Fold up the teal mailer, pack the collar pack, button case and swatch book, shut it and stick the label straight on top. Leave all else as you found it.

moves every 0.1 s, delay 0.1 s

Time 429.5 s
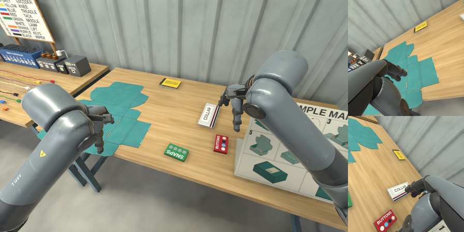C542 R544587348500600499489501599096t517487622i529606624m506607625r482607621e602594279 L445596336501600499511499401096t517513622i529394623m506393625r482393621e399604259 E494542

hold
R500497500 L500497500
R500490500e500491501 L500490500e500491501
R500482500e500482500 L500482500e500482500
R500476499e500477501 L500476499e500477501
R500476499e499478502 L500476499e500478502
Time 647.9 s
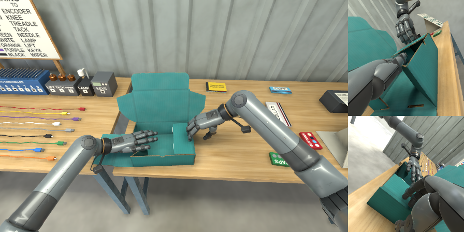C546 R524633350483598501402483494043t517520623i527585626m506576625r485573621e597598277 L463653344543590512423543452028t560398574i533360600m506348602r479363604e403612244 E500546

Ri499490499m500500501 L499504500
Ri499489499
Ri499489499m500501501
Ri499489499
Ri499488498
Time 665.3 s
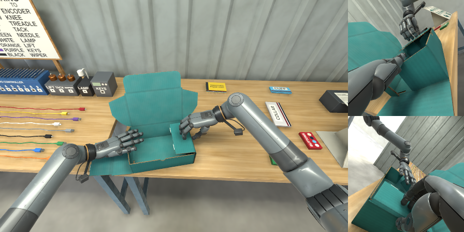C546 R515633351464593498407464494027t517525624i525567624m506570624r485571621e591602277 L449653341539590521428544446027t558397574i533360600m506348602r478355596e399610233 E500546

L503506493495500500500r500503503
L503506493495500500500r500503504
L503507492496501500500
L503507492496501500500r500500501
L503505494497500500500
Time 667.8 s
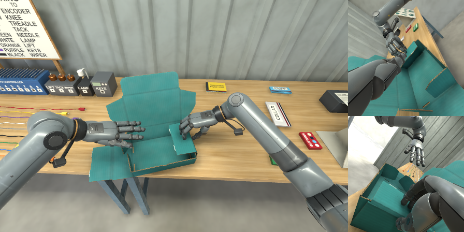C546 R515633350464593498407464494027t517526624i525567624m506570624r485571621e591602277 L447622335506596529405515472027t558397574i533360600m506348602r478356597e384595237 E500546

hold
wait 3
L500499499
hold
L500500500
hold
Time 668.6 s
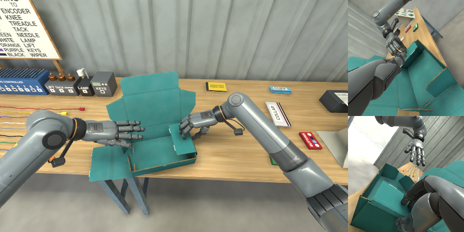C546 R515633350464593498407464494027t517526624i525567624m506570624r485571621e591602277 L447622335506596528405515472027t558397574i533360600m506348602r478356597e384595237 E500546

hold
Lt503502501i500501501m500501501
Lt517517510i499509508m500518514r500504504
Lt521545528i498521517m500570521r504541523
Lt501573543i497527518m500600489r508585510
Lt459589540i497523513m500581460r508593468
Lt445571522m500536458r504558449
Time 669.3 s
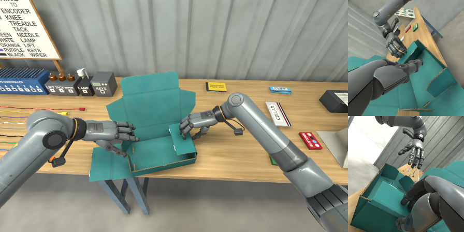C546 R515633350464593498407464494027t517526624i525567624m506570624r485571621e591602277 L447622335506596528405515472021t578438601i530382618m506420621r483403621e384595237 E500546

Lt455539505m500508480
Lt478520497m500502493
Lt489509497m500501495r500500494
Lm500500496
hold
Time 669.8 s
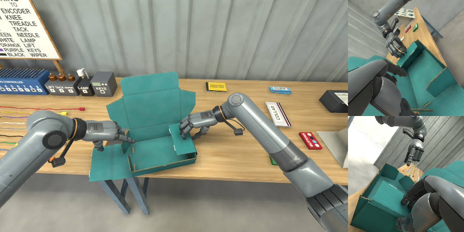C546 R515633350464593498407464494027t517526624i525567624m506570624r485571621e591602277 L447622335506596528405515472069t520511623i529394624m506457577r487460570e384595237 E500546

hold
hold
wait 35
R500504500 L488502509504500504500
R500507500 L475505517507501507500
R500510500t500497500i500503501m500502501r500502500 L470506521508502508500
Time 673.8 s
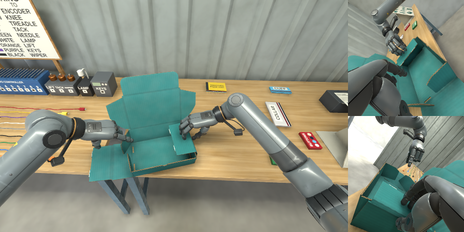C546 R515634351464593498407464494027t517526624i525568624m506570624r485571621e591602277 L442623338501594533404511473071t517512622i529394624m506456575r487460567e384594238 E500546

R500511500i500504501 L470506522508502509500
R500509500499500499500t500496500i500504501 L472508521508501509500
Ri500503500 L474512519508501509500
Ri500502500 L483518513
L492523506
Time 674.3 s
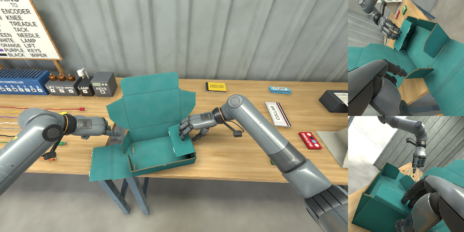C546 R515635351464593498407463493035t517522624i526572625m506573624r485573621e591603277 L428627348489589545403500477071t517512622i529394624m506456575r487460567e383592240 E500546

Ri500500499 L498526502
R501507501i500499500 L500525501
L500516501
hold
hold
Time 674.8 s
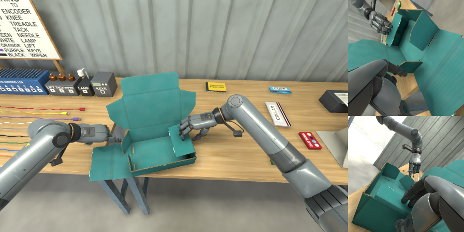C546 R515635351463593498407463493035t517521624i526572625m506573624r485573621e591603277 L427638349489588545403500476071t517512622i529394624m506456575r487460567e385595239 E500546

hold
Rm500498502
hold
L500501503
hold
hold
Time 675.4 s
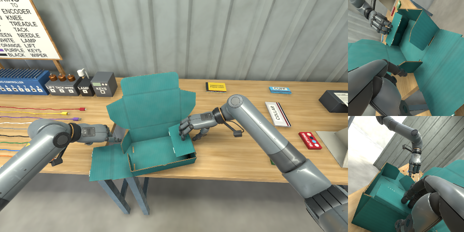C546 R515635351463593498407463493034t517521624i526572625m506573625r485573621e591603277 L427638349489588546403500476071t517512622i529394624m506456575r487460567e385595239 E500546

hold
hold
hold
Rm500498501
hold
hold
hold
hold
hold
hold
hold
hold
hold
hold
hold
hold
Rm500498501
Rm500498500
hold
hold
hold
hold
Rm500498501
hold
hold
hold
hold
hold
hold
hold
Rm500498502
hold
hold
hold
hold
hold
hold
hold
hold
Rm500498501
Rm500498500
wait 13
L502500500
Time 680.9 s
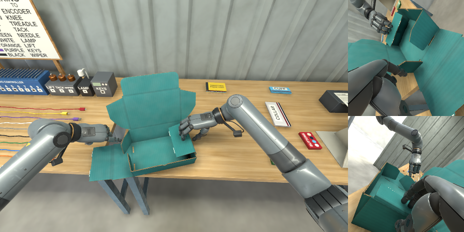C546 R515635351463593498407463493034t517521624i526572625m506572624r485573621e591603277 L427638349489588546403500476071t517512622i529394624m506456575r487460567e385595240 E500546

L511499497
L521498494
L526498496
L527499501
L527501506
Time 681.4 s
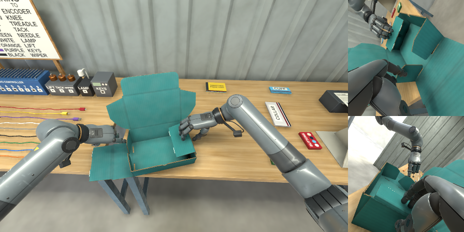C546 R515635351463593498407463493034t517521624i526572625m506572624r485573621e591603277 L436637347489588545403500476071t517512622i529395624m506456575r487460567e386597240 E500546

L525502511
L521503515
L517503517
L512504517
L507503514
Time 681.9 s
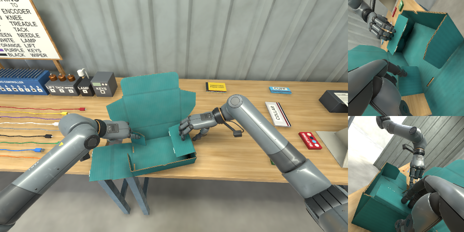C546 R515635351463593498407463493034t517521624i526572625m506572624r485573621e591603277 L448638354489588545403500477070t517512622i529395624m506456575r487460567e391601248 E500546

Rm500498502 L501498504i500499500
L495493493e497499491
L492489488
L492486489
L493482492i500498499
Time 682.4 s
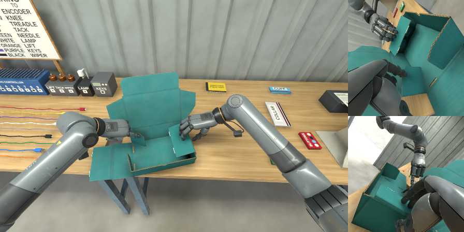C546 R515635351463593498407463493034t517521624i526572625m506572625r485573621e591603277 L446634352489588546403500477070t517512622i529396624m506456575r487460567e391601249 E500546

Rm500499501 L495480494500501500500
Rm500499500 L502485494500501499500i500498499
L509494494499501498500
L517505494498501497500i500497499
L521512495498502496500
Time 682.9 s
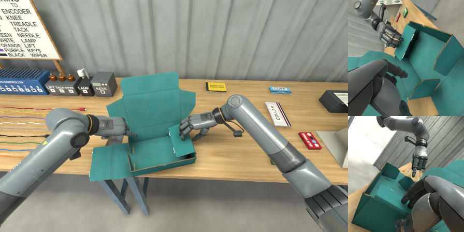C546 R515635351463593498407463493034t517521624i526572625m506572625r485573621e591603277 L448627348492589546402502478069t517512622i529398625m506456575r487460567e388598246 E500546

L514509497
L505503500499500499500
hold
hold
L500501501
hold
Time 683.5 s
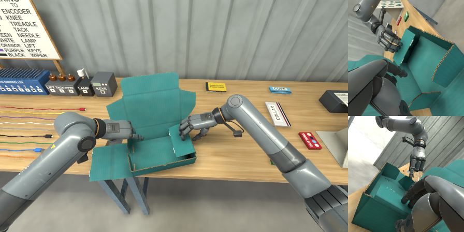C546 R515635351463593498407463493034t517521624i526572625m506572624r485573621e591603277 L453630346495590544402505479070t517512622i529396624m506456575r487460567e390600246 E500546

hold
hold
hold
hold
hold
hold
Rm500498501
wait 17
Rm500497501
hold
hold
hold
hold
hold
hold
hold
hold
hold
hold
Rm500498501
hold
hold
Rm500498500 L499508505t500489502i500505501
L499514508t500484501i499510501
L499516509t500484496i499510500
L499516508t500488491i499508499
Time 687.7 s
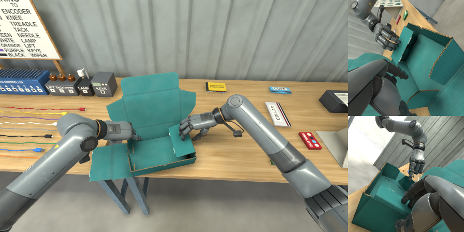C546 R515635351463593498407463493034t517521624i526572625m506572624r485573621e591603277 L453634348495590544402505479053t517500623i528405626m506456575r487460567e391601246 E500546

L498517508t500488485i499508493
L499516507t500496493i499511487
Rm500498501 L499510505t500496494i499510485
Lt500498499i500501500
Lt501492496i500502503m500500498r500499498
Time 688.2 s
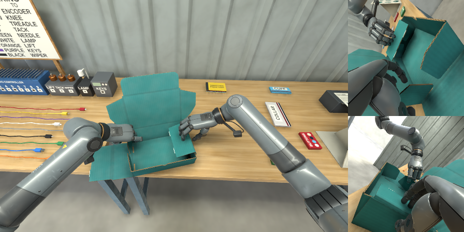C546 R515635351463593498407463493034t517521624i526572625m506572624r485573621e591603277 L452640351495590544402505479031t517487610i527422612m506456575r487460567e392603248 E500546

Lt500499500i500501499m500500501r500500499
Lt500497500i500507494m500500499r500500499
Lt499498499i500498497m500500501r500500501
Lt500498499i500501497
Lt500497499
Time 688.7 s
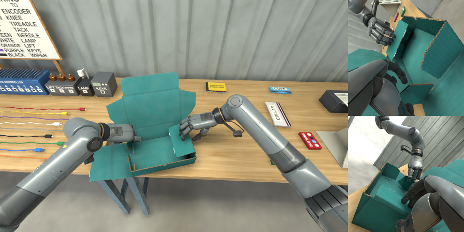C546 R515635351463593498407463493034t517521624i526572625m506572624r485573621e591603277 L452640351495590544402505479025t517481608i527423612m506456574r487460566e392603248 E500546

Lt500497500i500503498
Lt500497500i500503499
Li500505500
Lt500498500i500505500
Li500505500
Lt500498500i500505500
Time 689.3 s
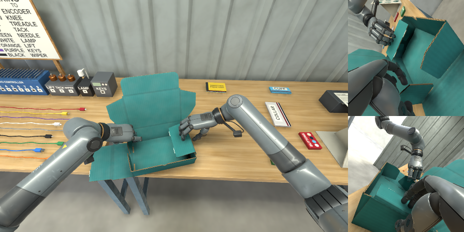C546 R515635351463593498407463493034t517521624i526572625m506572624r485573621e591603277 L452640351495590544402505479018t517477608i526430609m506456575r487460567e392603248 E500546

Lt500498500i500505500
Lt500498500i500505500
Lt500497500i500505500
Lt500497500i500505500
Lt500497500i500505500
